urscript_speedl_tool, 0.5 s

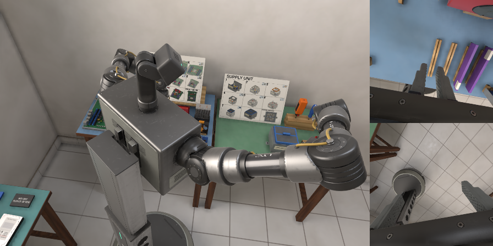R 494 808 555, 0 100 0, 69 0 -72, 110. L -91 1191 1146, 0 100 0, 99 0 -13, 18. Base. Camera 2129, 3 73 69, 100 -4 0

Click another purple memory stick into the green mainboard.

speedl(in_tool([0.000, 0.000, 0.000, 0.00, 0.00, 0.00]), a=5) # right
rq_move(0) # right
speedl(in_tool([-0.011, 0.157, 0.027, 0.00, 0.00, 0.02]), a=5) # left
rq_move(211) # left
set_base([0.000, 0.000, 0.000])
